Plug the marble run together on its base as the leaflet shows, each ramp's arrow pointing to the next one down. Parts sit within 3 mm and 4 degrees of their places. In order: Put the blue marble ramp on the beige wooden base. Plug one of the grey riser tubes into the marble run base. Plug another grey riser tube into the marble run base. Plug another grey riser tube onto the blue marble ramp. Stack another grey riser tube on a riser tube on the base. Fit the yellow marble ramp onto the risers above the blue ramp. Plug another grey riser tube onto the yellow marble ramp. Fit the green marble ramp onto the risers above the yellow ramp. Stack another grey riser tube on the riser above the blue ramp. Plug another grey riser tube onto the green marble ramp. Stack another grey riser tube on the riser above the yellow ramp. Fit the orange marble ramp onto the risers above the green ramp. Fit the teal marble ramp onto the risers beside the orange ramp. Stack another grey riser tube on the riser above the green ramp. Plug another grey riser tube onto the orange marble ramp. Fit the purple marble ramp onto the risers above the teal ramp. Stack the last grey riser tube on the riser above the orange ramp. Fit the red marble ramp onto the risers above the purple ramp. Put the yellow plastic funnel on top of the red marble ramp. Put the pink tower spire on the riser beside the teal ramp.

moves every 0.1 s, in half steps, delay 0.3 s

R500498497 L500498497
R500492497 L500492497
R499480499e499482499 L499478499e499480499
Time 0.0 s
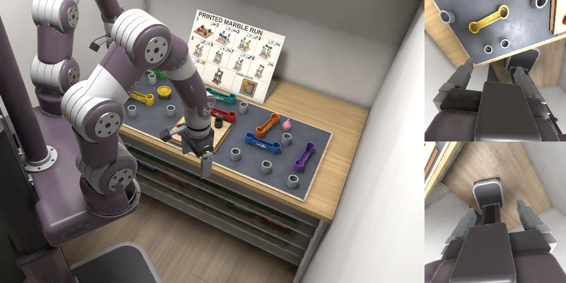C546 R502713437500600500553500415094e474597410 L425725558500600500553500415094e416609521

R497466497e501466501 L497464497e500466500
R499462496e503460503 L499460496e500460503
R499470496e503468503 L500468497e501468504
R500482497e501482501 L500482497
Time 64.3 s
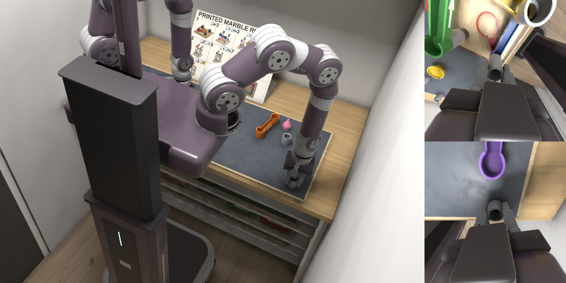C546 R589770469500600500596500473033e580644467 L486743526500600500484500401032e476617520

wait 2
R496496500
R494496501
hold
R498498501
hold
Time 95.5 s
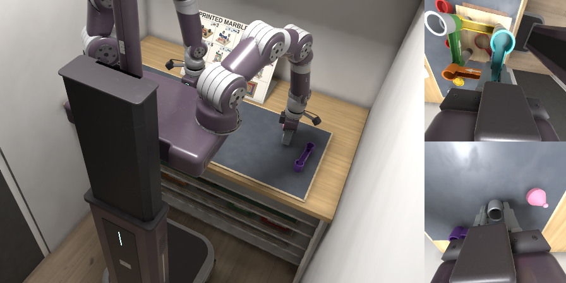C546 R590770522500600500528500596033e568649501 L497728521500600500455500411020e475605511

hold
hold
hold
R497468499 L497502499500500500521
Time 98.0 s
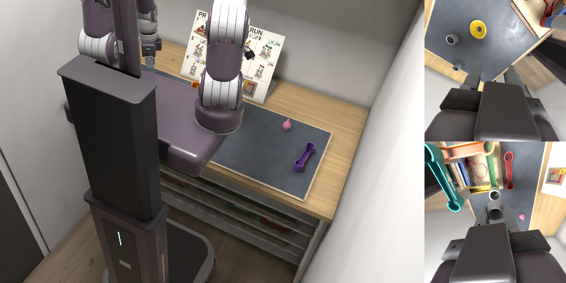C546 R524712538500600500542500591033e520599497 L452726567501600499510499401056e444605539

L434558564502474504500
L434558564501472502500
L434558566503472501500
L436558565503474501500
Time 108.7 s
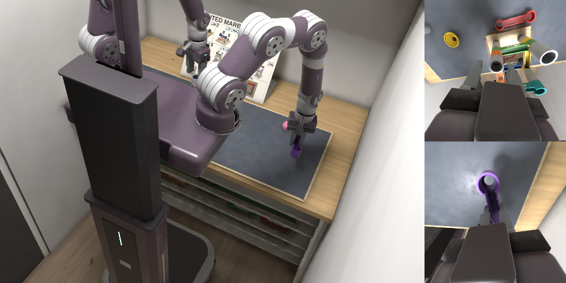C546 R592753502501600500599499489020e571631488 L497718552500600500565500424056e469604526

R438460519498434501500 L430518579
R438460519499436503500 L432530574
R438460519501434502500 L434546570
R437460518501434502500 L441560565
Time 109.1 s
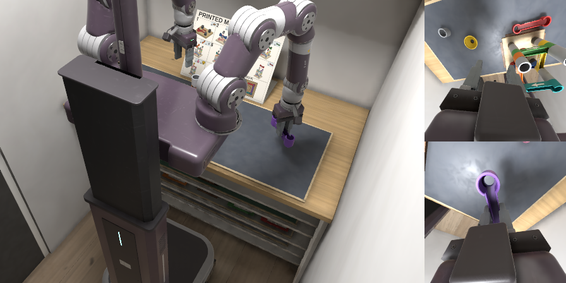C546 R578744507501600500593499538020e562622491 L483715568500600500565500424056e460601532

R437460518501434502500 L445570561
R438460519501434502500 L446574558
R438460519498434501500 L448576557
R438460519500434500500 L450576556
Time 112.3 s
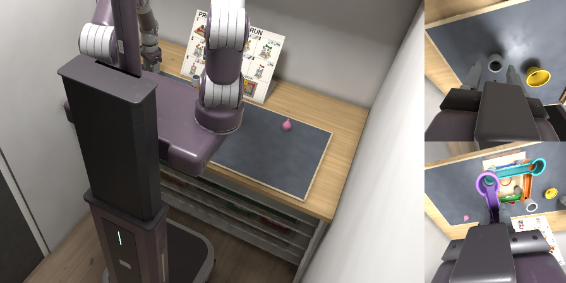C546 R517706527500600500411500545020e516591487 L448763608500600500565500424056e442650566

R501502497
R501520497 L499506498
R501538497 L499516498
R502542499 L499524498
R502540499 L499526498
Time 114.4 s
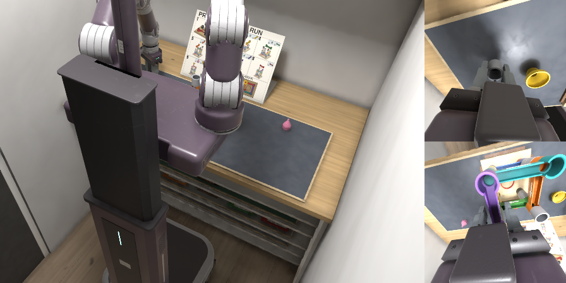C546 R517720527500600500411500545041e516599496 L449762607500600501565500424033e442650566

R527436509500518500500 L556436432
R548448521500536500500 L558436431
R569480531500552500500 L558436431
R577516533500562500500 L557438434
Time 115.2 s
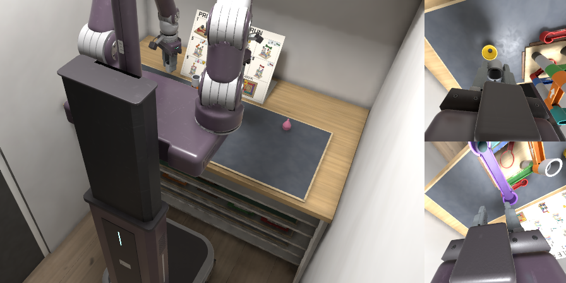C546 R533709534500600500438500579041e523594492 L472732581500600501566501424033e456617548

R551584522502568499500 L556436432e512458438
R545586518504568498500 L556438432e510460444
R531586514503566496500e520540522 L553440436e507466447
R519584506501560497500e520574532 L549444442e502482472
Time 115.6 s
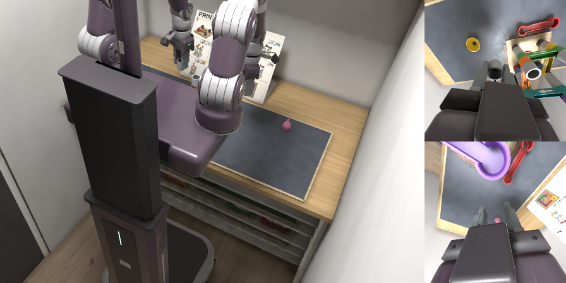C546 R545725539500600499479501598041e533608504 L483720568500600501566501424033e461605535

R508568503499548498500 L537458453
R502546499502532499500 L524472468
R497524499502516499500 L512484483
hold
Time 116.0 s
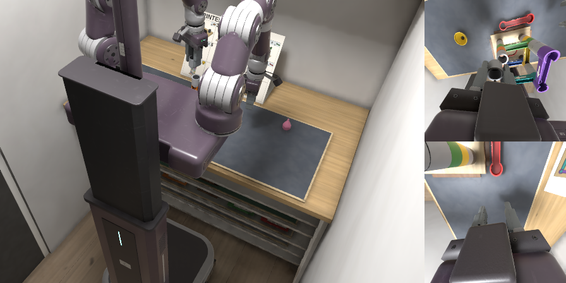C546 R553746542500600499532501595041e540625512 L496706554500600501566501424033e462597523

hold
R499498498
hold
hold
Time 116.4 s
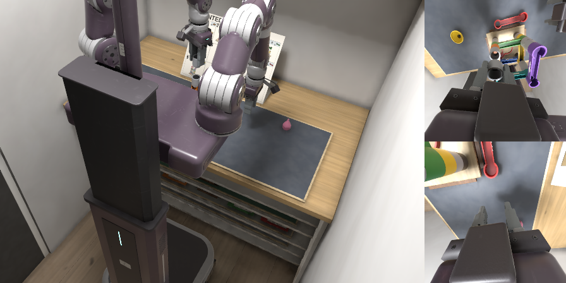C546 R553750543500600500542500591041e541630514 L498704551500600500565500424033e462595519

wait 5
R497498499 L496500497
hold
hold
L497498499
hold
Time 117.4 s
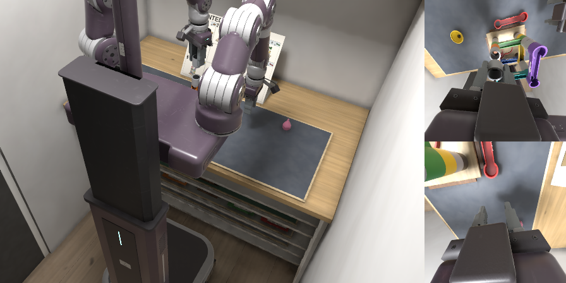C546 R553750543500600500542500591041e541630514 L498704551500600500565500424033e462595519

L499502498
L499520498
L499540498
L500546500
L499544498
L496532497
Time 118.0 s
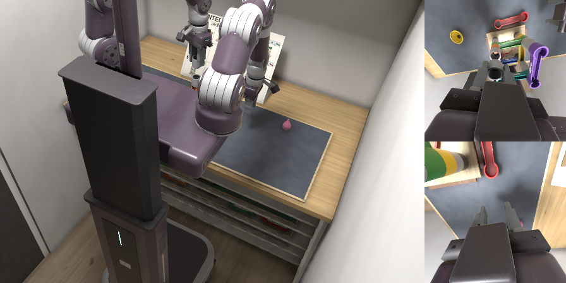C546 R553750543500600500542500591041e541630514 L498706551500600500565500424033e463596520

L496522497
L499516498
L499512498
hold
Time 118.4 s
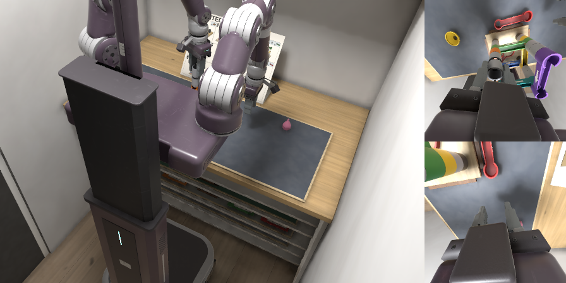C546 R553750543500600500542500591041e541630514 L498715551500600500565500424033e467602524

hold
R488504512500500500524 L497502499500500500520
R476510528 L497500499
R468514534
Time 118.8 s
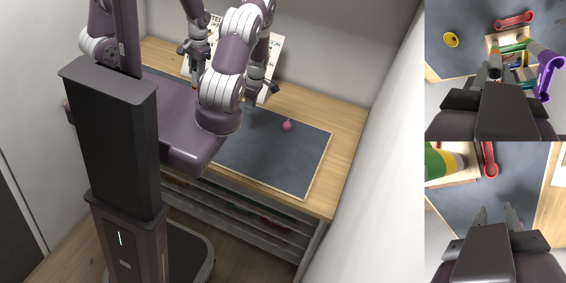C546 R553750543500600500542500591041e541630514 L498718551500600500565500424033e468603525

R463516534 L499490498500500500527
R456518537 L499466498
R452520537 L494446501
R451520531 L472446520
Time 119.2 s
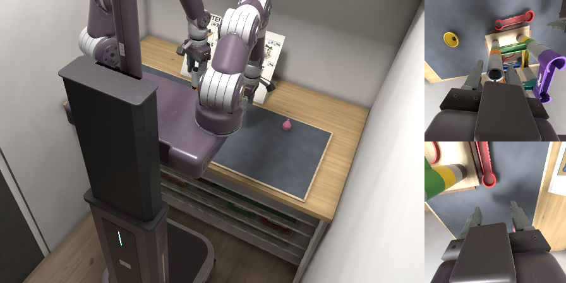C546 R549752547500600500542500591065e537634517 L498718551500600500565500424053e468603525

R450520525502502499500 L450458543
R454516520 L435488559
R459514516 L431522563
R468512511 L442554553
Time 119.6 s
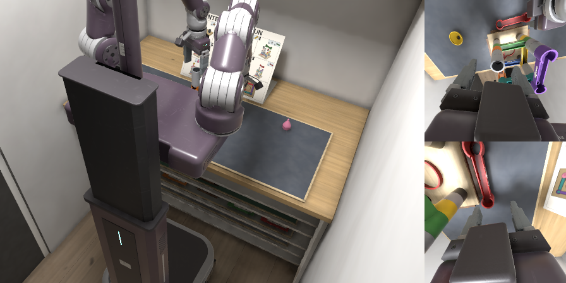C546 R538758556500600499542501591065e530640522 L496709553500600500565500424080e463598522

R477508507 L454576543
R487504502 L460586536503502501500
L461590533
L462592532
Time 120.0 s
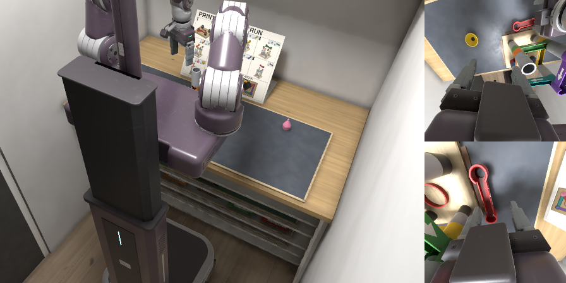C546 R529761560501600500543500590065e524644524 L482713566500600499565499424080e458600531

L462592532
L462590532
L464590531
L466586530
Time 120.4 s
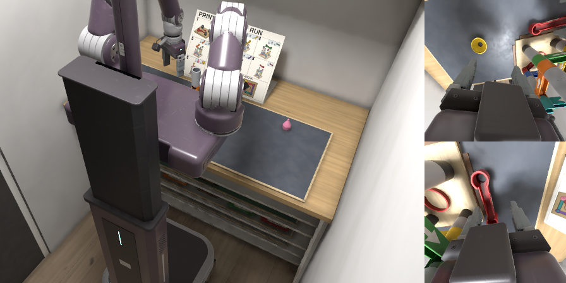C546 R528762560500600500543500590065e523645524 L474733574500600499565499424080e458614544

L469580527503502501500
L478562515
L489542505
L496520500
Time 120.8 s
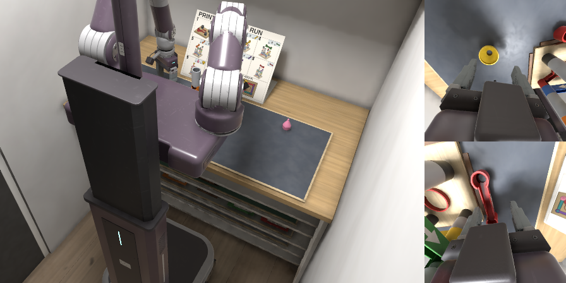C546 R528762560500600500543500590065e523645524 L466752581500600499565499424080e456631554

L499506498
hold
L501498497
hold
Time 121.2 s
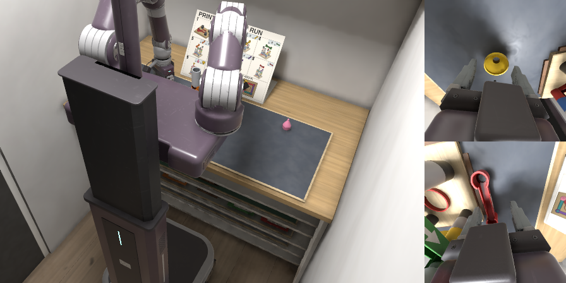C546 R528762560500600500543500590065e523645524 L463763583500600499564500423080e454641558

hold
R501498497
R503498496 L501498497
hold
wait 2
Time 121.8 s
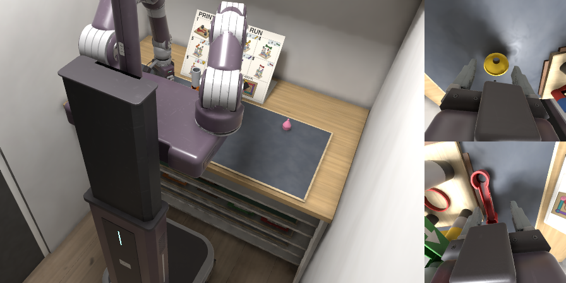C546 R528762560500600500543500590065e523645524 L463763584500600500564500423080e455641558

R499510498
R499522498
R501530497
R501532497
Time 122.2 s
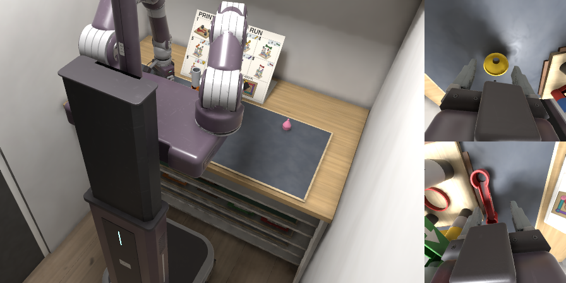C546 R528762560500600500543500590065e523645524 L463763583500600500564500423080e455641558

R501526497
R500516500
R499506498
hold
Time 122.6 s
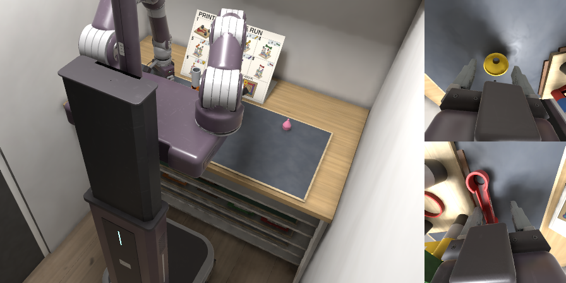C546 R528769560500600500543500590065e523651525 L463763583500600500564500423080e455641558

R501498497
R501498497501500502460
R501500497501500502460
R502500499500500500460
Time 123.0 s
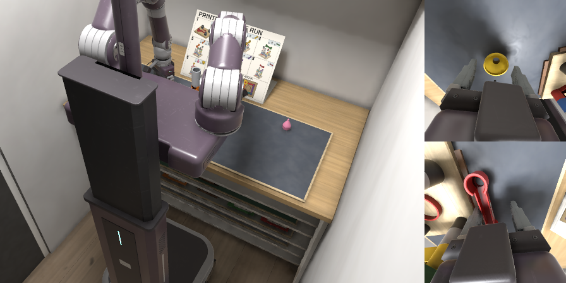C546 R528771560500600500543500590065e523653525 L463763583500600500564500423080e455641558

R500498500500500500473
hold
hold
hold
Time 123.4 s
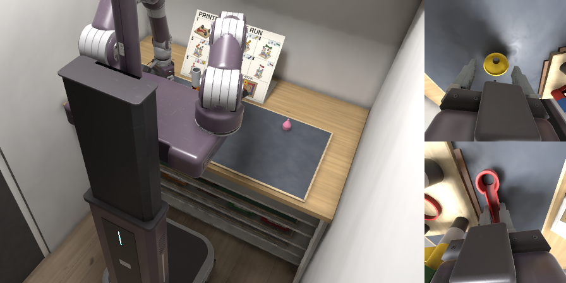C546 R528771560500600500543500590020e524653525 L463763583500600500564500423080e455641558

hold
R501468497
R503436501500502500500
R504414504500516500500
R505400506499530498500
R504392507497538499500
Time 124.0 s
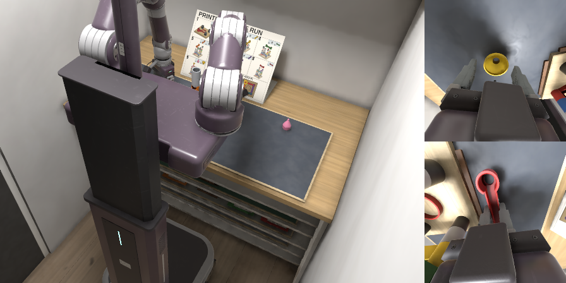C546 R528770560500600500543500590020e524651525 L463763583500600500564500423080e455641558

R504392507498544501500
R504408504498552501500
R503426501498560501500
R502436499498564501500
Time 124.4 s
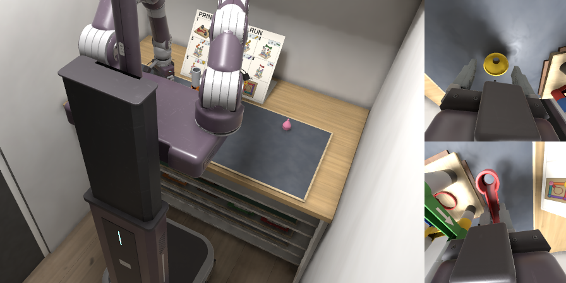C546 R529748562500600501560499580020e523633521 L463763583500600500564500423080e455641558

R500442500500564500500
R499442498500566500500
R500442496500566500500
R500444496498566501500
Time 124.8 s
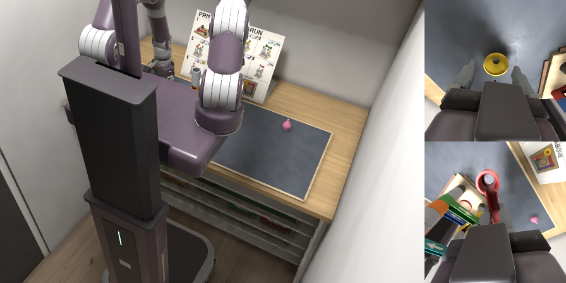C546 R530730563500600500588500547020e523621517 L463763583500600500564500423080e455641558

R498446496498566501500
R499444498499564498500
R498444496499564498500
R496450493500566500500
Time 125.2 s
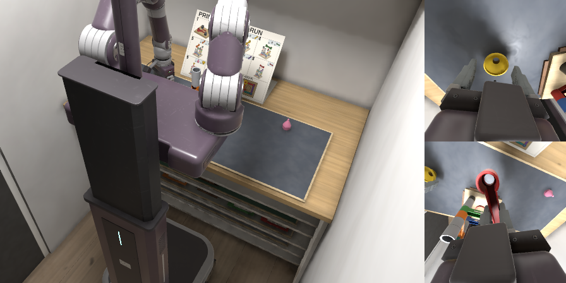C546 R529718563500600501600500498020e523613512 L463763583500600500564500423080e455641558

R493454490500566500500
R488460486500566500500
R484466481500566500500
R480472477500564500500
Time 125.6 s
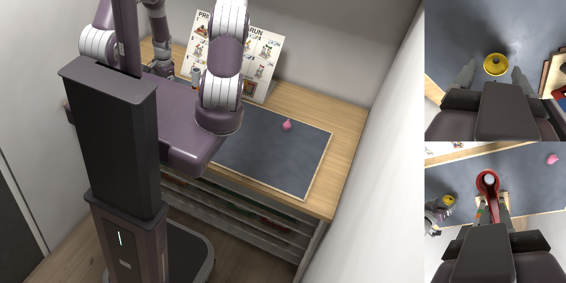C546 R529708563501600500590500455020e522606508 L463763583500600500564500423080e455641558

R476478474500564500500
R470484470500566500500
R465490466500566500500
R464494464501564502500
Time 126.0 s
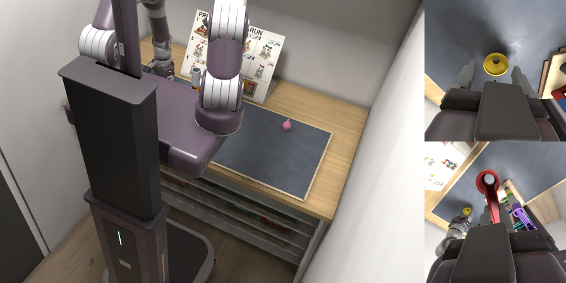C546 R526699560501600500556500417020e520600503 L463763583500600500564500423080e455641558

R463496462501564502500
R464494464498564501500
R468494467498558501500
R475498472500544500500
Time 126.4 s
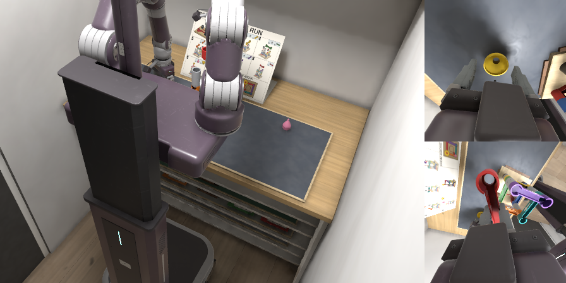C546 R519697553501600501509501400020e516596497 L463763583500600500564500423080e455641558

R482498482500528500500
R493496490500514500500
R498498496
hold
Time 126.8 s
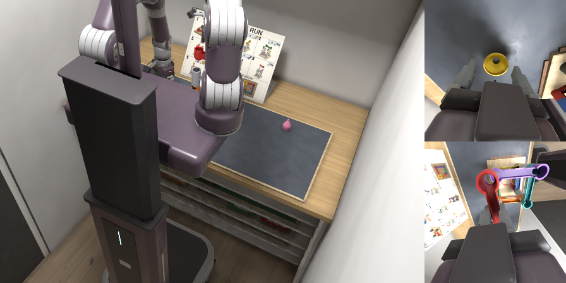C546 R511696546500600500461501408020e513593493 L463763583500600500564500423080e455641558

hold
hold
hold
hold
